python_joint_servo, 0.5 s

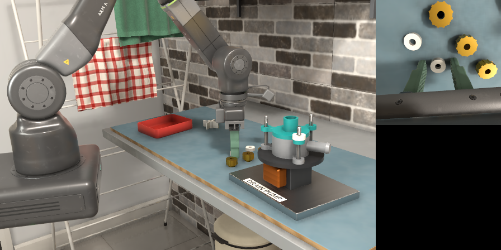R joints -12 46 97 0 37 26, 514 31 26, 0 0 -100, -23 -97 0, 38. Torso joints 433. Camera 257 -953 408, 13 95 -29, 99 -16 -6
arm.servo_j([-0.213, 0.802, 1.701, -0.003, 0.639, 0.449])
arm.gripper.move(0.038)
torso.move(0.433)

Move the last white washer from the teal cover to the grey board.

arm.servo_j([-0.189, 0.702, 1.679, -0.002, 0.761, 0.425])
